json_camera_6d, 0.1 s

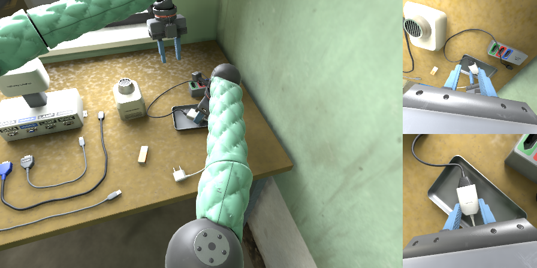R -4 -64 902, -36 46 81, 44 -68 58, 39. L -100 -253 830, 4 76 65, 91 -29 29, 40. Camera 684, 3 -63 -78
{"right": {"position": [-0.004, -0.064, 0.902], "rotation": [-0.821, -0.570, -0.043, 0.443, -0.682, 0.582], "gripper": 0.039}, "left": {"position": [-0.100, -0.253, 0.830], "rotation": [-0.407, -0.582, 0.704, 0.913, -0.292, 0.286], "gripper": 0.040}}

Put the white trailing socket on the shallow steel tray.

{"right": {"position": [-0.005, -0.064, 0.902], "rotation": [-0.821, -0.569, -0.044, 0.442, -0.682, 0.583], "gripper": 0.000}, "left": {"position": [-0.100, -0.253, 0.830], "rotation": [-0.407, -0.582, 0.704, 0.913, -0.292, 0.286], "gripper": 0.040}}
